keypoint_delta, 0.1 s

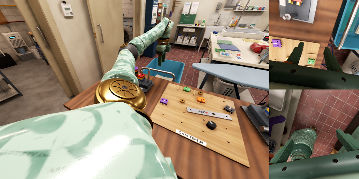R 389 302 -323, 0 100 0, 12 0 -99, 110. L 186 283 663, 8 100 3, 54 -6 84, 52. Base. Head 83 38. Camera 476, 0 62 78, 100 0 0

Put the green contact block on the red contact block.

R500500500 L541548503485505495484498495 B500500500 E500500
